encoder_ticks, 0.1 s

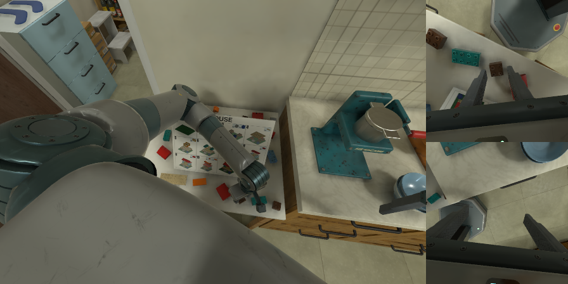R joints 122 64 -136 130 89 -69 61, 443 -361 310, 0 0 -100, 0 -100 0, 128. L joints 55 22 -107 120 47 -84 -14, 335 42 44, 0 1 -100, -86 51 0, 48. Torso joints 830. Base. Head 34 58. Camera 112 37 801, 43 30 -85, 56 -83 0
3435,2781,497,3532,3062,1268,2741,128,2677,2293,832,3416,2580,1094,1888,48,830,0,0,2048,2437,2712

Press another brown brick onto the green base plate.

3435,2781,497,3532,3062,1268,2741,128,2673,2293,831,3412,2574,1098,1889,48,830,0,0,2048,2438,2712
